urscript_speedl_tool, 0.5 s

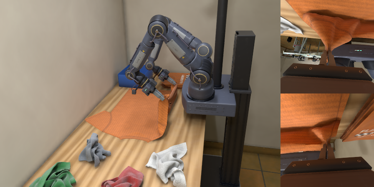R 215 714 1724, 78 59 -22, 27 0 96, 4. L 93 622 1289, 73 65 -20, 27 0 96, 4. Base. Camera 809, -2 41 91, 100 5 0

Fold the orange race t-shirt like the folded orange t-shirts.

speedl(in_tool([0.016, 0.001, -0.012, 0.00, -0.18, 0.00]), a=5) # right
rq_move(255) # right
speedl(in_tool([0.054, 0.001, -0.037, 0.00, -0.18, 0.00]), a=5) # left
rq_move(255) # left
set_base([0.000, 0.000, 0.000])
